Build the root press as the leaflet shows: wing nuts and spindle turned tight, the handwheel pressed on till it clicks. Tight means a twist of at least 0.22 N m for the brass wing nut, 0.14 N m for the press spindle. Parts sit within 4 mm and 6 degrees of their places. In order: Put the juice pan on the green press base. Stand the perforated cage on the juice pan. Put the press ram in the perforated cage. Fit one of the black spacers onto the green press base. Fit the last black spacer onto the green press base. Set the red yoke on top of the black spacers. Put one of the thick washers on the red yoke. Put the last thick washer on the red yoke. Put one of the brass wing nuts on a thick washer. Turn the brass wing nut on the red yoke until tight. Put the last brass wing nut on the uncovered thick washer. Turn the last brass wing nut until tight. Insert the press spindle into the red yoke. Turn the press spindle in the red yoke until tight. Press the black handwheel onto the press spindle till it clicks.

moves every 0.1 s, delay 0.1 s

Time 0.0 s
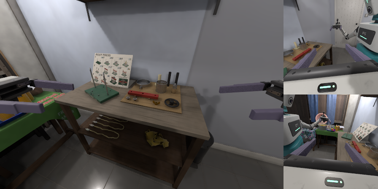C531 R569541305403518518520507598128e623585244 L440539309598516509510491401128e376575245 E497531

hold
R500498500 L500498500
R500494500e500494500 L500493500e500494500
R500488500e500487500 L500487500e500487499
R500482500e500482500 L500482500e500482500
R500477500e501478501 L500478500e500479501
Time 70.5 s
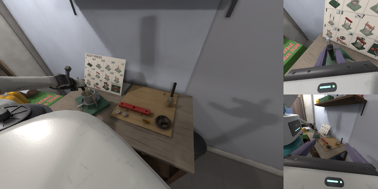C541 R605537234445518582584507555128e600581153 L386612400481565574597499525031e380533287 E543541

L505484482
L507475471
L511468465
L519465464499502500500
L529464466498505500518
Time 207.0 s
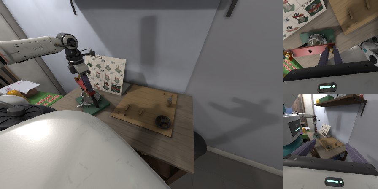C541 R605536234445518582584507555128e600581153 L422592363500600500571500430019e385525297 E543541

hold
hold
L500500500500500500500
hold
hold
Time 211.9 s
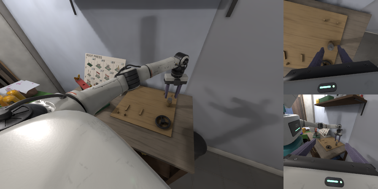C541 R605536234445518582584507555128e600581153 L553619370500600500600500497058e488555332 E543541

L499520500
L499516500
L500509500
L500503500
hold
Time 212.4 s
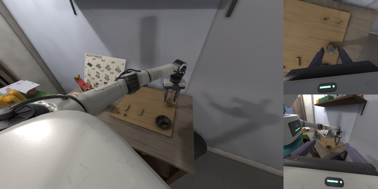C541 R605536234445518582584507555128e600581153 L553624369500600501600500497058e488558331 E543541

L500500500500499500460
L500500500500500500460
L500499500500500500460
L500499500500500500460
L500500500500500500468
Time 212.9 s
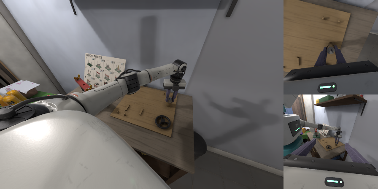C541 R605536234445518582584507555128e600581153 L553624369500600501600500498031e488558331 E543541

hold
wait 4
L500489500
L500476500
L500460500
L497451500500498500500
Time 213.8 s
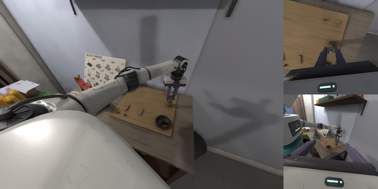C541 R605536234445518582583507555128e600581153 L553615369500600501600500498031e487554332 E543541

L487449500500494499500
L473453501500490499500
L459460503501487498500e455490516
L450467504503485498500e442485516
L446471504503484497500e437480512
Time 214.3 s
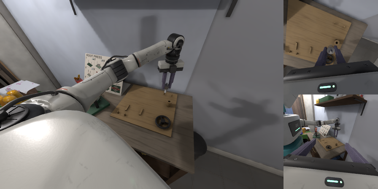C541 R605536234445518582583507555128e600581153 L533589371503600506598496520031e468545340 E543541

L446472503502482497500e440484505
L446473504503481497500e445483501
L445475504503480497500e445486495
L444477504503479497500
L442480504502478498500
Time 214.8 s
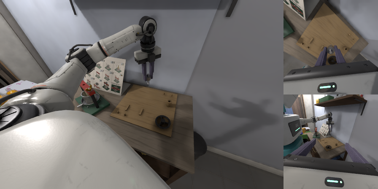C541 R605536234445518582583507555128e600581153 L503575374506599514583487554031e436538340 E543541

L441484504501477498500
L441487504500477498500
L439490503499478499500
L439493502498478500500
L439496501497478500500
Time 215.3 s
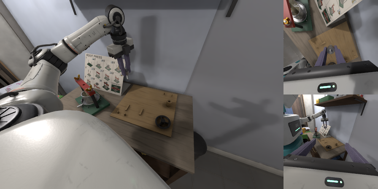C541 R605536234445518582583507555128e600581153 L472570375503599515555486582031e413537330 E543541

L439497501496478500500
L439498501496479500500
L439499501495480500500
L439499501495481500500
L440500501495482500500
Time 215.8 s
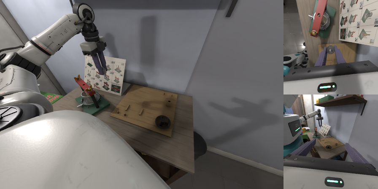C541 R605536234445518582584507555128e600581153 L438569376500600507519493598031e398536318 E543541

L441503503496483500500
L441506504496485499500
L445510505497488499500
L453514505499490500500
L470518504500493501500e493494489
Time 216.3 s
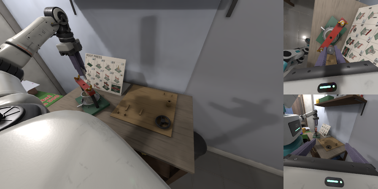C541 R605536234445518582584507555128e600581153 L406575379501600500490500600031e392535311 E543541

L487520502e494496492
L497513501e497499496
Le499499498
hold
hold
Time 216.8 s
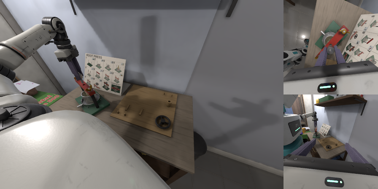C541 R605536234445518582584507555128e600581153 L404580379500600500489500599031e390534308 E543541

hold
hold
hold
L501499500
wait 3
L500501500500499500500
L500503500
L500504499
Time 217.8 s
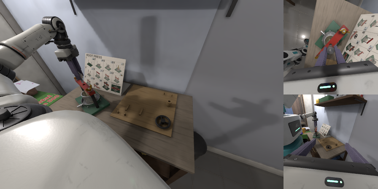C541 R605536234445518582584507555128e600581153 L404580379500600500489500599031e390534308 E543541

L500505499
L500505500
L500505500500500501500
L500504500
L500504500
